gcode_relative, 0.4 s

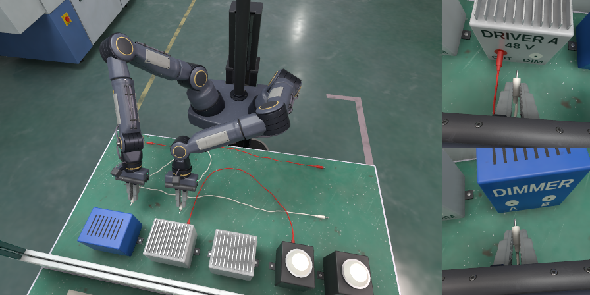R 593 -318 88, 57 -2 -82, -5 -100 0, 10. L 589 -128 92, 56 1 -83, 2 -100 0, 10. Base. Camera 893 97 950, -55 -12 -82, -18 98 -2

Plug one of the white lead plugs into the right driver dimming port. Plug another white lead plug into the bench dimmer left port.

T1 G91 G1 X13.8 Y0.3 Z-22.7 A-0.1 B-0.3 C1.9 S0.2
T2 G91 G1 X16.7 Y-26.9 Z-26.9 A0.2 B0.0 C-0.4 S0.0
